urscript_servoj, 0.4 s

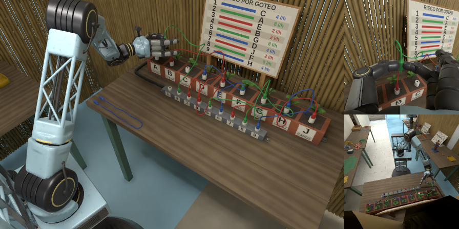R joints -24 36 19 107 53 -72 53, 830 348 276, 98 -19 -4, -19 -98 -1, 6, tips 0 -17 158, 30 94 176, 0 12 160, -30 94 176. Torso joints 450. Base. Camera 120 -594 953, 42 56 -72, 76 -65 -6
servoj([-0.4147, 0.6361, 0.3402, 1.8684, 0.9332, -1.2640, 0.9282])
rq_move(246)
set_thumb([0.000, -0.017, 0.158])
set_index([0.030, 0.094, 0.176])
set_middle([0.000, 0.012, 0.160])
set_ring([-0.030, 0.094, 0.176])
set_torso([0.450])
set_base([0.000, 0.000, 0.0000])

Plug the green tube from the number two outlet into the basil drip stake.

servoj([-0.5324, 0.8493, 0.3391, 1.6804, 0.9477, -1.3924, 0.9137])
rq_move(255)
set_thumb([0.000, -0.007, 0.152])
set_middle([0.000, -0.005, 0.150])
set_ring([-0.030, 0.095, 0.176])
set_base([0.000, 0.000, 0.0002])
